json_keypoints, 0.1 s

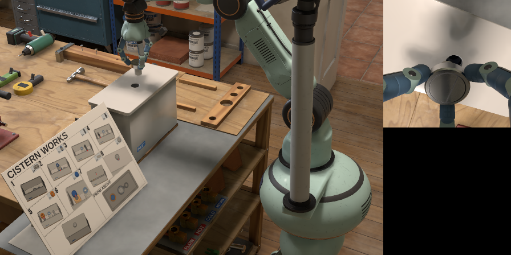R 578 -15 311, 0 -1 -100, 19 98 -1, 42, tips 0 -28 146, 25 14 146, -26 15 146. Base. Camera -378 1398 1162, 39 -74 -55, -88 -47 -1
{"arm": {"points": [578.0, -13.3, 431.1, 572.2, -45.7, 311.5, 584.0, 15.6, 310.7], "thumb": [0.0, -28.4, 146.2], "index": [25.1, 14.4, 146.2], "middle": [-26.2, 15.3, 146.0]}, "base": [0.0, 0.0, 0.000]}

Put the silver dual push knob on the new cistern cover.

{"arm": {"points": [583.1, 1.4, 415.1, 579.0, -23.1, 295.3, 588.1, 23.8, 294.9], "thumb": [0.0, -19.2, 143.0], "index": [14.9, 8.0, 141.7], "middle": [-15.8, 8.8, 141.8]}, "base": [-0.1, -0.1, 0.000]}
